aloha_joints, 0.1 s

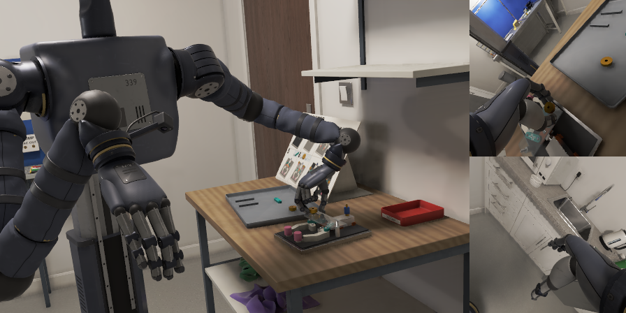R joints 27 13 -25 130 8 -115 30, 469 -133 262, 0 0 -100, 100 0 0, 96, tips 15 -12 123, 21 106 124, 4 106 125, -13 107 122, -28 104 102. L joints -56 51 41 91 84 -104 -154, 96 556 68, 0 0 -100, 62 78 0, 26, tips 15 -25 124, 23 -67 125, 6 -67 125, -10 -40 66, -22 -39 59. Torso joints 795. Base. Camera 1059 -403 524, -79 57 -20, 60 80 -9
[-0.973, 0.893, 0.718, 1.592, 1.467, -1.817, -2.688, 0.27, 0.015, -0.025, 0.124, 0.023, -0.067, 0.125, 0.006, -0.067, 0.125, -0.010, -0.040, 0.066, -0.022, -0.039, 0.059, 0.472, 0.229, -0.430, 2.271, 0.146, -2.011, 0.530, 1.00, 0.015, -0.012, 0.123, 0.021, 0.106, 0.124, 0.004, 0.106, 0.125, -0.013, 0.107, 0.122, -0.028, 0.104, 0.102, 0.795, 0.000, 0.000, 0.000]

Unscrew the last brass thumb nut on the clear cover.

[-0.972, 0.892, 0.719, 1.591, 1.467, -1.817, -2.686, 0.20, 0.015, -0.029, 0.124, 0.023, -0.063, 0.125, 0.006, -0.063, 0.125, -0.010, -0.040, 0.065, -0.021, -0.039, 0.059, 0.472, 0.230, -0.430, 2.271, 0.146, -2.011, 0.529, 1.00, 0.015, -0.012, 0.123, 0.021, 0.106, 0.124, 0.004, 0.106, 0.125, -0.013, 0.107, 0.122, -0.028, 0.104, 0.102, 0.795, 0.000, 0.000, 0.000]
